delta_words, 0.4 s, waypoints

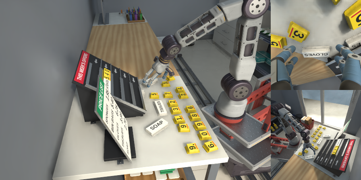R 86 586 1006, -29 91 31, -74 -1 -67, 111, tips 18 -64 146, 18 63 147, -18 64 147, -18 -63 146. Base. Camera 629, -2 55 84, 100 4 0

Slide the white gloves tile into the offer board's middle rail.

R up 8 away 1 tipaway 0 close 1t500500500i500500500m500499500r500500500 B500500500
